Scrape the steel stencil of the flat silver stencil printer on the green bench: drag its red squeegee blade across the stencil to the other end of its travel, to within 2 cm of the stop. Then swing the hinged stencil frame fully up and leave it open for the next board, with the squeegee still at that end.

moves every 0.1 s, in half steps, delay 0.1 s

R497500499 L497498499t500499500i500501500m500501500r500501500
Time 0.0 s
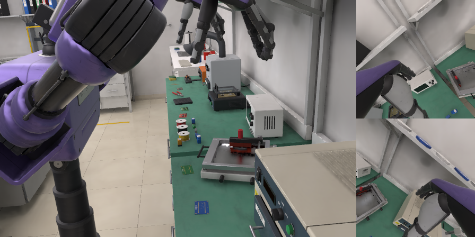C519 R535535491500600500600500505168t526481716i537682718m507683719r478684713l451681680e470502378 L524537656500600501400500495168t526519716i537318718m507317719r478316713l451319680e422526735

L499502494t500491501i500509501m500509500r500509500l500506504
L502508487500502500500t500487501i500514501m500512500r500512500l500509505
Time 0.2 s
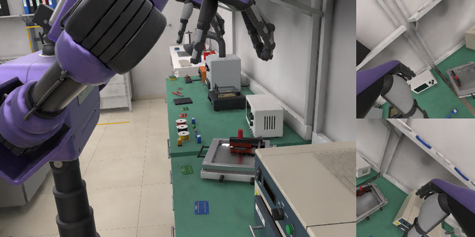C519 R535535491500600500600500505168t526481716i537682718m507683719r478684713l451681680e470502378 L524538655500600500400500495168t527515717i537322719m507320719r478319713l451321681e422526735

R496496500 L511520474501504497500t500485501i500513500m500512500r500512500l500506503
L519534460500504496500t500487500i500512500m500512500r500512500l500504502
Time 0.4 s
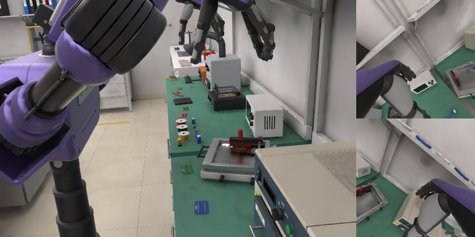C519 R535535491500600500600500505168t526481716i537682718m507683719r478684713l451681680e470502378 L525540653500600501400500496148t527505718i537333719m507329719r478328713l451327684e423526735

L527548446500506496500t500487500i500512500m500512500r500512500l501509504
L532556437498508496500t500487500i500512500m500512500r500512500l500512505
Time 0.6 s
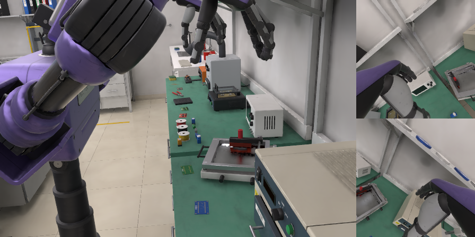C519 R535535491500600500600500505168t526481716i537682718m507683719r478684713l451681680e470502378 L528545648502600501400502498131t527496718i537340719m507337719r478337713l452333687e426527734

L536560432498508496500t500487500i500512500m500512500r500512500l500512504e548510483
L534562433497508495500t500488500i500512500m500512500r500512500l500511502e547510481
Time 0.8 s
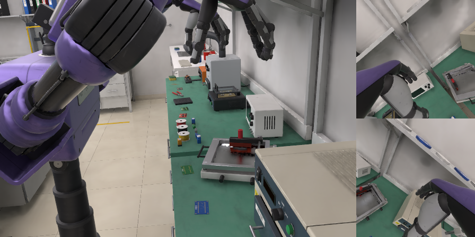C519 R535535491500600500600500505168t526481716i537682718m507683719r478684713l451681680e470502378 L533551641502600501400502501115t527488718i537348719m507345719r478344713l452342691e430528732

L533562432498508492500t500490500i500512500m500512500r500512500l500512500
L531564433498508492500t500490500i500512500m500512500r500512500l500511500
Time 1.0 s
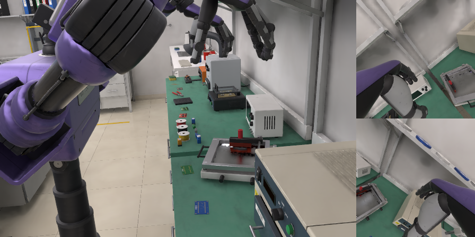C519 R535535491500600500600500505168t526481716i537682718m507683719r478684713l451681680e470502378 L537558634504600501400504504100t527481718i537356719m507353719r478353713l452351691e434528731

L532566434496508493500t500491500i500512500m500512500r500512500l500512500
L533566436496510493500t500491500i500512500m500512500r500512500l500512500
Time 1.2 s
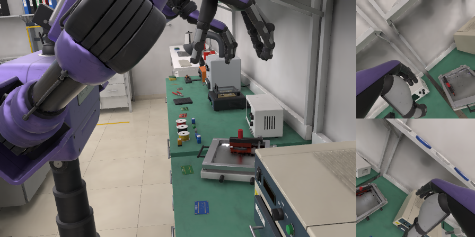C519 R535535491500600500600500505168t526481716i537682718m507683719r478684713l451681680e470502378 L540565626505600501400505507086t527474718i537364719m507361719r478361713l452358691e439530729

L532568437496510493500t500491500i500512500m500512500r500512500l500512500e547526481
L532570437495508491500t500491500i500505500m500512500r500511500l500505500e548526479
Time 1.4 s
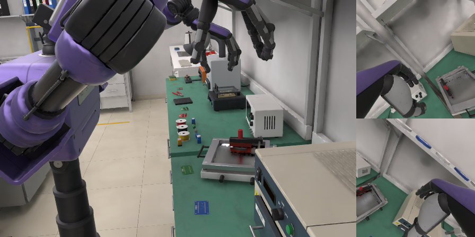C519 R535535491500600500600500505168t526481716i537682718m507683719r478684713l451681680e470502378 L544573620506600501401506510072t527469718i537372719m507369719r478368713l452367691e443531726

L530570438495508491500t500491500i500505500m500505500r500505500l500505500e548530479
L529572441496508493500t500502500i500501500m499500500r500504500l500504500
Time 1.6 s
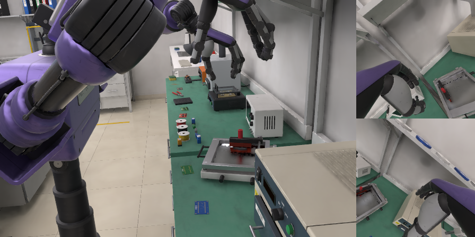C519 R535535491500600500600500505168t526481716i537682718m507683719r478684713l451681680e470502378 L548580613508600500401508513062t527463718i537375719m507375719r478374713l452369691e447533724

L528574443496508493500t500493499i500507499m500502499
L528576443495508491500t500497500i500501500m500503500
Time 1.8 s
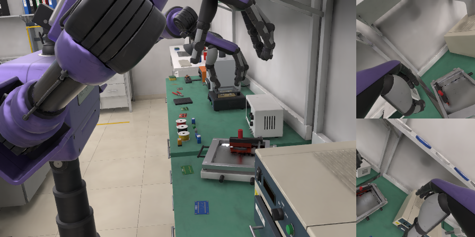C519 R535535491500600500600500505168t526481716i537682718m507683719r478684713l451681680e470502378 L552588607510600499402510516061t527463717i536377719m507374719r478376713l452372691e452536722

L526580447495508491500t500490499i500504500m500503500e543544479
L523582451496508493500t501480496i500509498m500506499e542542477
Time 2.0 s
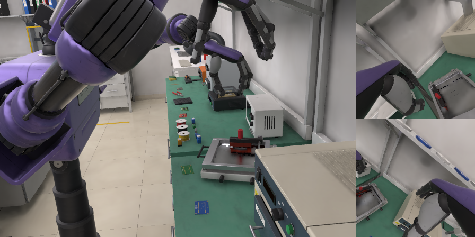C519 R535535491500600500600500505168t526481716i537682718m507683719r478684713l451681680e470502378 L555597601511599498402512519054t527458717i536379719m507377719r478376713l452373691e456539719

L521584459496508493500t499501500i500498500m500500501
L518586463495508491500m500498501
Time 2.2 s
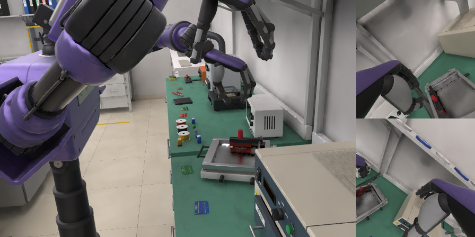C519 R535535491500600500600500505168t526481716i537682718m507683719r478684713l451681680e470502378 L558606596513599498403513522039t527447715i536384718m507380719r478376713l452373691e460543717

L512582473496508493500
L507570483496506493500t500504501e517546493
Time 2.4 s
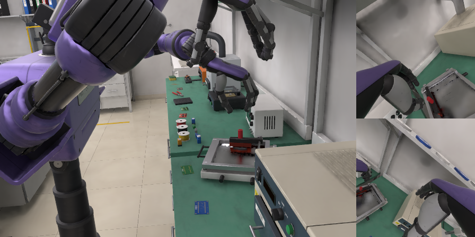C519 R535535491500600500600500505168t526481716i537682718m507683719r478684713l451681680e470502378 L559615593514599497404514525055t526458717i537377719m507377720r478376713l452373691e462548716

L502548492497504495500
L498530496
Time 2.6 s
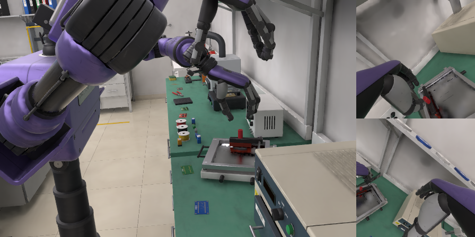C519 R535535491500600500600500505168t526481716i537682718m507683719r478684713l451681680e470502378 L560620592515599496405516526056t526459717i537377719m507377720r478376713l452373691e462549716

L498512501498502496500
L496506502
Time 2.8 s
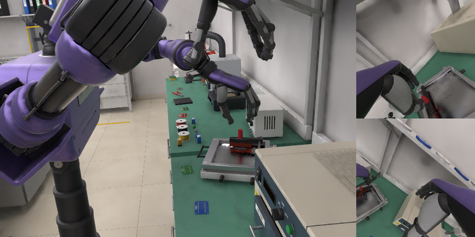C519 R535535491500600500600500505168t526481716i537682718m507683719r478684713l451681680e470502378 L560623592517599496405517527056t526459718i537377719m507377720r478376713l452373691e462552717

hold
L497498499
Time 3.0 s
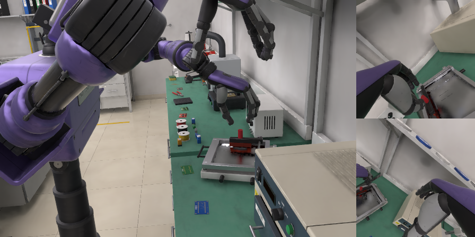C519 R535535491500600500600500505168t526481716i537682718m507683719r478684713l451681680e470502378 L560623592517598495405518527056t526459718i537377719m507377720r478376713l452373691e462552717

hold
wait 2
L496496500
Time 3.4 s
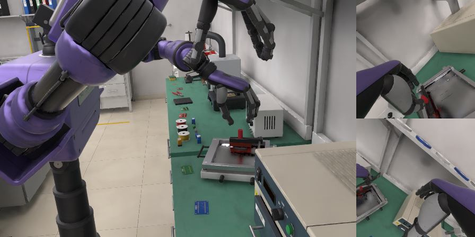C519 R535535491500600500600500505168t526481716i537682718m507683719r478684713l451681680e470502378 L560623592517598495405517527056t526459718i537377719m507377720r478376713l452373691e462552717

hold
hold
hold
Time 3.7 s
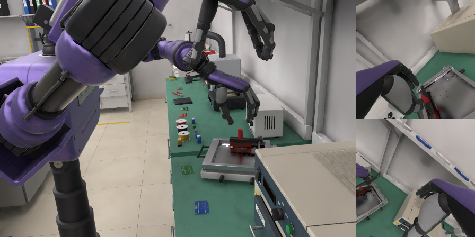C519 R535535491500600500600500505168t526481716i537682718m507683719r478684713l451681680e470502378 L560623592517598495405518527056t526459718i537377719m507377720r478376713l452373691e462552718

L497508499t500495500i500504500m500506499r500505500l500505500
L497522499t500490500i500511500m500510499r500509500l500512500
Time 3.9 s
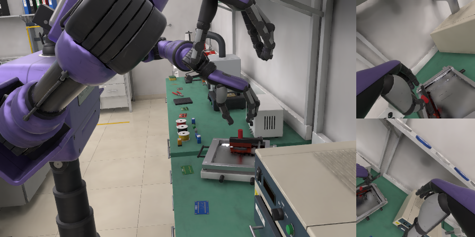C519 R535535491500600500600500505168t526481716i537682718m507683719r478684713l451681680e470502378 L560623592517598495405518527054t526458718i536378719m507378720r478378713l452374691e462553717

L497540499t500488500i500511500m500513500r500512500l500512500
L498548501t500489500i500512500m500512500r500512500l500512500
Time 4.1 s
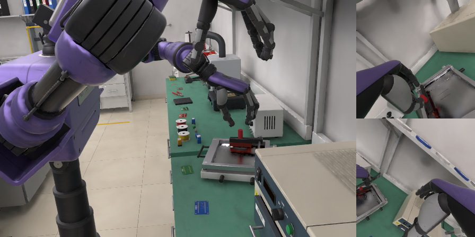C519 R535535491500600500600500505168t526481716i537682718m507683719r478684713l451681680e470502378 L560627592517599496405517527037t526450718i537387719m507387719r478385713l452383691e462555717

L496550500t500499500i500501500m500500499r500506500l500504500
L497542499t501489497i500507498m500502498r500505500l500505500e511526492
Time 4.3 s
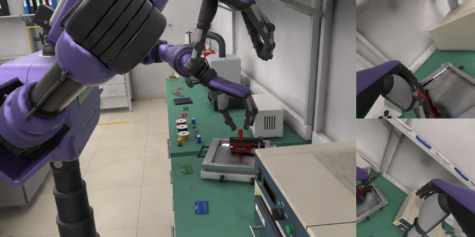C519 R535535491500600500600500505168t526481716i537682718m507683719r478684713l451681680e470503378 L560633592516599496405517527028t526446718i536391719m507392719r478392713l452389691e462558717

L497528499t500496500i500505500m500504500r500505500l500505500e511520492
L497514499t500498500i500503500m500503501r500505500l500505500e512512489
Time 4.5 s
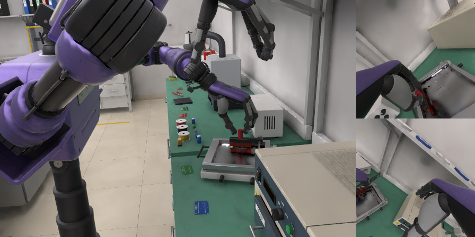C519 R535534491500600500600500505168t526481716i537682718m507683719r478684713l451681680e470502378 L560636592517598495405518527021t527441716i537395718m507392718r478394713l452391691e463559717

L494510501t500506501i500502501m500503501r500505500l500505500
Li500504500m500504500r500505500l500505500
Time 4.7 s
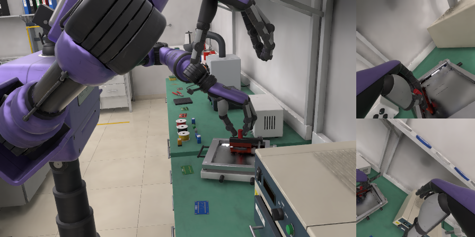C519 R535535491500600500600500505168t526482716i537682718m507683719r478684713l451681680e470502378 L560638592517598495405518527023t526443717i537395719m507394719r478398713l452394691e463560717

Lr500505500l500505500
L497498499i500505500m500505500r500505500l500505500
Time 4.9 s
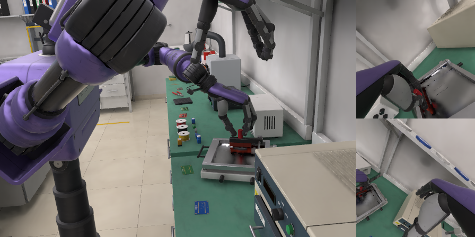C519 R535535491500600500600500505168t526481716i537682718m507683719r478684713l451681680e470502378 L560638592517598495405518527023t527446717i537398719m507397719r478401713l452398691e462560718

Li500499500m500504500r500505500l500505500
Li500499500m500504500r500505500l500505500
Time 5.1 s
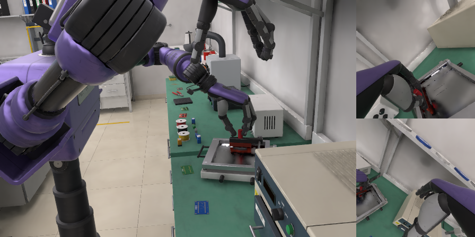C519 R535535491500600500600500505168t526481716i537682718m507683719r478684713l451681680e470502378 L560638592517598495405518527021t527447717i537399720m507400719r478404713l452401691e463560717

Lm500505500r500504500
Lt500490498i500506499m500501499r500499500l500498500
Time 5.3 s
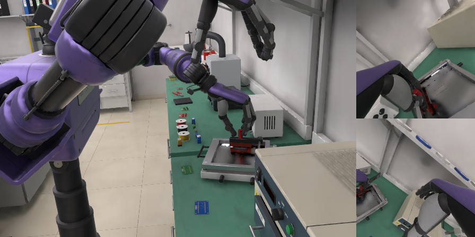C519 R535535491500600500600500505168t526481716i537682718m507683719r478684713l451681680e470502378 L560638592517598495405517527021t527447717i537398719m507401719r478407713l452404691e463560717

Lt502478494i499512496m500504497r500497500
Lt503467490i499518494m501507496
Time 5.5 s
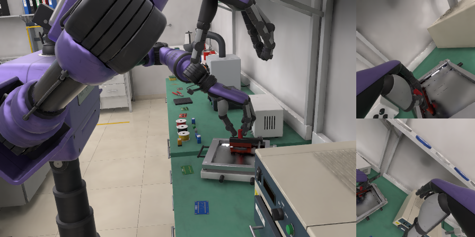C519 R535535491500600500600500505168t526481716i537682718m507683719r478684713l451681680e470502378 L560638592517598495405518527012t527439716i537400719m507402718r478405713l452402691e463560717

Li499517494
Lt502476492m501508497r500502500l500502500
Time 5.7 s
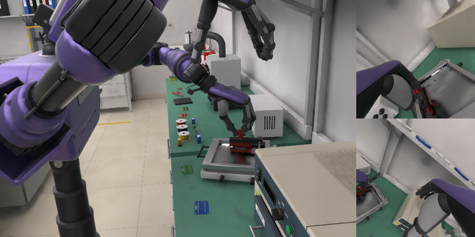C519 R535535491500600500600500505168t526481716i537682718m507683719r478684713l451681680e470502378 L560638592517598495405517527009t527437716i537400719m507402718r478404713l452401691e462560718

Lt502476492i499518494m500509497
hold
Lt503474491
L497498495t503472490i498519493m501510496r500502500l500502500
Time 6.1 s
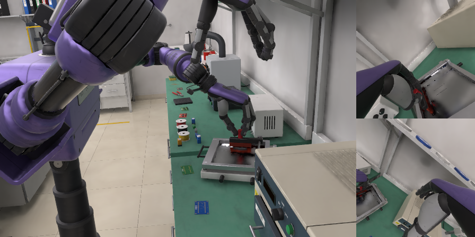C519 R535535491500600500600500505168t526481716i537682718m507683719r478684713l451681680e470502378 L560638592517598495405517527009t526437716i537402719m506403719r478406713l452403691e463560717

L495498487t503471490i498519493m501511496
L490498474t504469489i498520493
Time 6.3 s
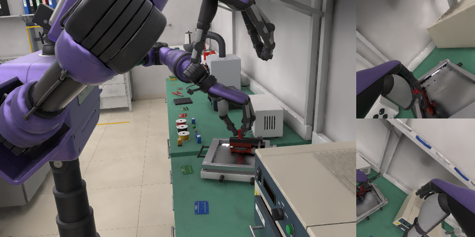C519 R535535491500600500600500505168t526481716i537682718m507683719r478684713l451681680e470502378 L560638592517598495405517527008t526437716i537402719m506403719r478407713l451404691e463560717

L487498459
L483498448
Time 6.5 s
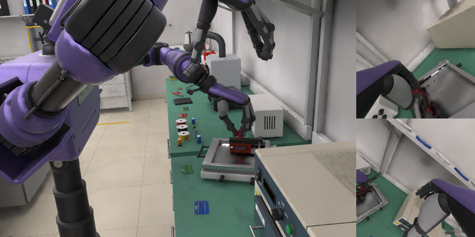C519 R535535491500600500600500505168t526481716i537682718m507683719r478684713l451681680e470502378 L559638589517598495405517527008t526437716i537403720m506403719r478408713l451405691e465560715

L482498442e546504454
L482500437500500500500e546502452
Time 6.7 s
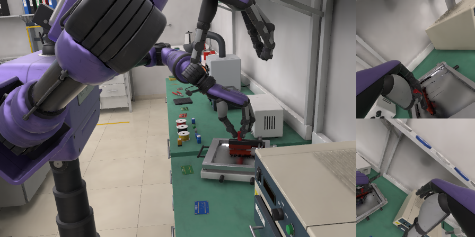C519 R535535491500600500600500505168t526481716i537682718m507683719r478684713l451681680e470502378 L558638585517598495405518527008t526437716i538403720m506403720r478408713l451405691e467560713

L481500435e548504446
L481500435e547504445
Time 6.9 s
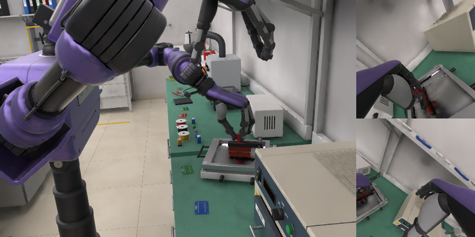C519 R535535491500600500600500505168t526481716i537682718m507683719r478684713l451681680e470502378 L556638577517598495405517526008t526437716i538403720m506403720r478408713l452405691e473559706

L482500437
L482500437
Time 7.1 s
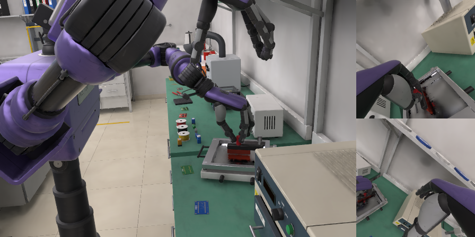C519 R535535491500600500600500505168t526481716i537682718m507683719r478684713l451681680e470502378 L554638571517598495405518526008t526437716i538403720m506403720r478408713l452405691e478559701

L482500437
L481500435
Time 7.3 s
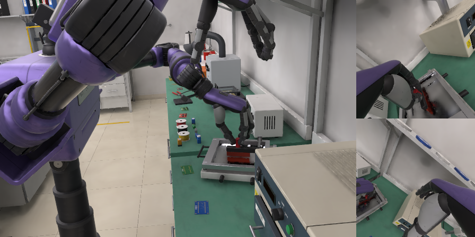C519 R535535491500600500600500505168t526481716i537682718m507683719r478684713l451681680e470502378 L552638565517598495405517526007t526437716i538403720m506403720r478408713l452405691e481560696

L482500437e537506443
L484500445e531504449
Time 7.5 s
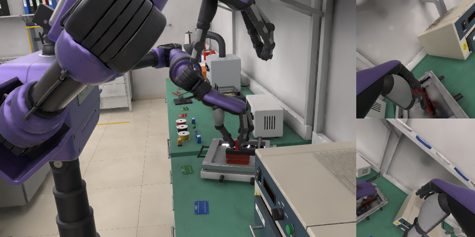C519 R535535491500600500600500505168t526481716i537682718m507683719r478684713l451681680e470502378 L550638558517598495405517526007t526437716i538403720m506403720r478408713l452405691e485560691

L485500456t504474492i498516494m501510496e524506457
L490500469t502489497i499507498m501504498
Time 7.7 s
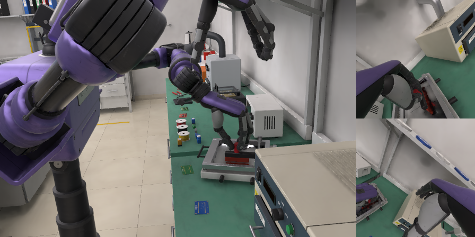C519 R535535491500600500600500505168t526481716i537682718m507683719r478684713l451681680e470502378 L549638553517598496405517527008t526437716i538403720m506403720r478408713l452405691e488559686

L494500481t500501500i500499500m500499500
L496500489t500502500i500498500m500498500r500498500l500498500
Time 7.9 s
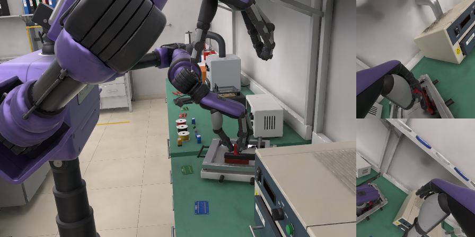C519 R535535491500600500600500505168t526481716i537682718m507683719r478684713l451681680e470502378 L548638550517598496405517527009t526437717i538403720m506402720r478408713l452405691e489559684

Lt500503500i500497500m500497500r500496500l500496500
Lt500503500i500496500m500497500r500495500l500495500
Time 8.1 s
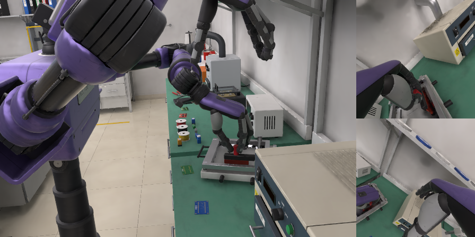C519 R535535491500600500600500505168t526481716i537682718m507683719r478684713l451681680e470502378 L548638550517598496405517527012t525439717i538402720m506401720r478408713l452404691e489559684

Lt501510500i500488500m501490499r500483500l500490500
Lt501513501i499485500m501481500r500485499l500483500
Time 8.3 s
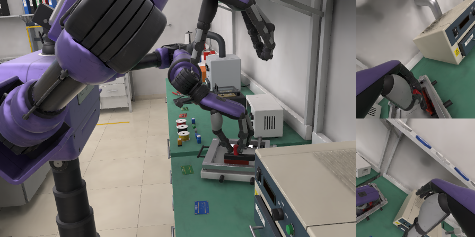C519 R535535491500600500600500505168t526481716i537682718m507683719r478684713l451681680e470502378 L548638549517598495405517527017t525442717i538399720m506398720r478403713l452400691e489559684

Lt501508501m501488500r500487500l501487500
Lm500496500r500492500l500489500
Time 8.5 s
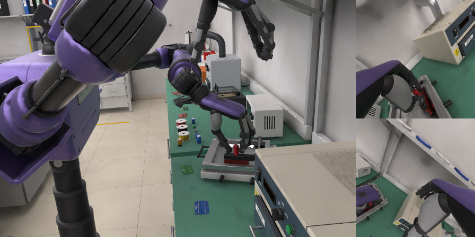C519 R535535491500600500600500505168t526481716i537682718m507683719r478684713l451681680e470502378 L548638549517598495405518527039t526451717i537387720m507385720r478391712l452388691e489559684

Lt500499500l500494500
R496494500 L497494499e501518502
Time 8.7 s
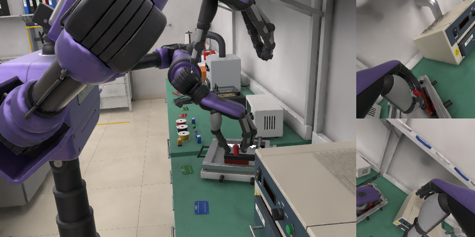C519 R535535491500600500600500505168t526481716i537682718m507683719r478684713l451681680e470502378 L548638549517598495405518527041t526452718i537385720m507384720r478386713l452383691e489559684

R496486500e525516512 L497486499e500536500
R496476500e533512514 L497476499e499544498
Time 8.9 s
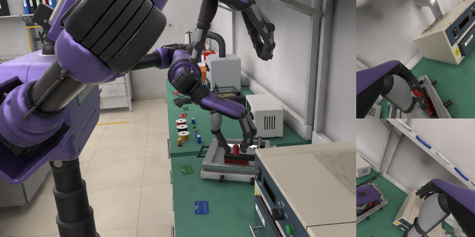C519 R535534491500600500600500505168t526481716i537682718m507683719r478684713l451681680e471502378 L548637549517598495405518527040t526451718i537385720m507385720r478384713l452381691e489562685

R496466502e531500515 L498466501e496538497
R496458500e529490516 L497458499e495528496
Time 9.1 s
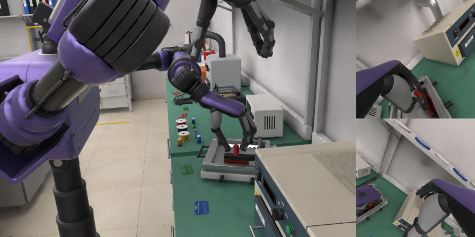C519 R535531491500600500600500505168t526482716i537682718m507683719r478684713l451681680e473501379 L548634549517598495405518527040t526451718i537385720m507385720r478384713l452380691e488565685

R494450501e528484519 L496450500e494520494
R496444502e524476519 L497444499e494512494
